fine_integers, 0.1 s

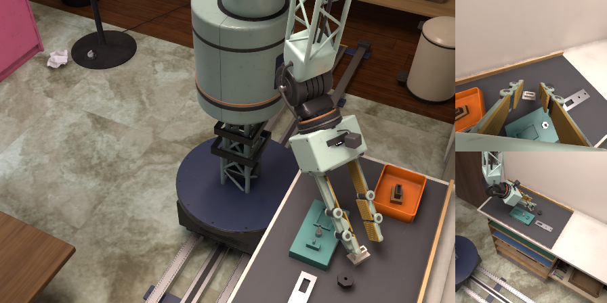R 510 -513 87, 58 -37 -72, -53 -85 1, 46. Base. Camera 546 -1182 976, -31 62 -72, 90 44 -1
50962,-51250,8699,26335,-7483,10506,4615,0,0,0

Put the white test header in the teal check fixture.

51007,-51258,8497,26346,-7488,10561,4615,-1,3,2
